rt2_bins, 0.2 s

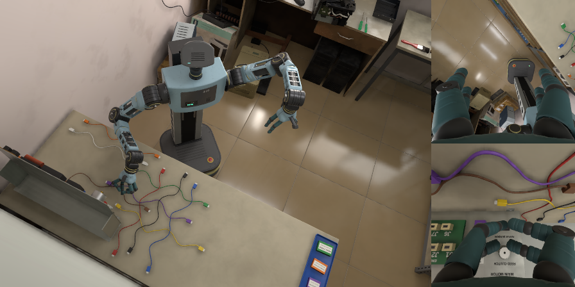R 431 -508 87, 50 -50 -71, 71 71 0, 0, tips 2 0 131, 19 14 107, -19 13 106, -19 -12 106. L 454 299 461, 0 0 -100, 0 -100 0, 112, tips 19 66 131, 19 -66 131, -19 -66 131, -19 66 131. Base. Camera 1050 -345 1730, -41 22 -89, 32 94 8

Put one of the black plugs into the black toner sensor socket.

0 136 119 117 128 128 128 255 128 128 128 128 127 127 128 128 128 128 128 128 128 128 128 128 128 128 0 128 128 128 128 128 128 128 128 128 128 128 128 128 128 128
